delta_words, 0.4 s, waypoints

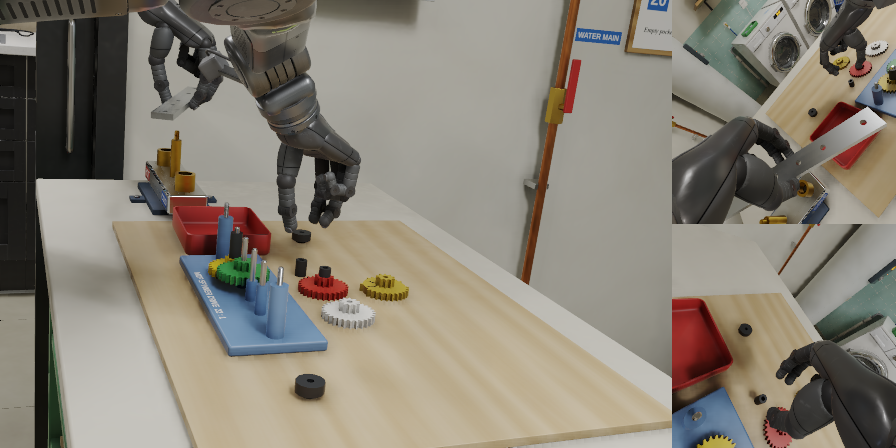R -7 272 958, 0 100 0, 64 0 77, 37, tips 15 21 124, 24 72 126, 6 73 125, -10 41 66, -21 39 60. L -196 173 1155, 0 100 0, -100 0 -1, 23, tips 15 -27 124, 24 -65 125, 6 -65 125, -10 -43 56, -22 -42 51. Base. Camera 355, 3 28 96, 99 -10 0

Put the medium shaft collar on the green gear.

R left 1 down 9 away 1 tipaway 0 close 6t500505500i500494500m500495500r500499499l500500500 L right 0 tipaway 0 close 15t502480494i499513496m500509497r500500500l500500500 B500500500
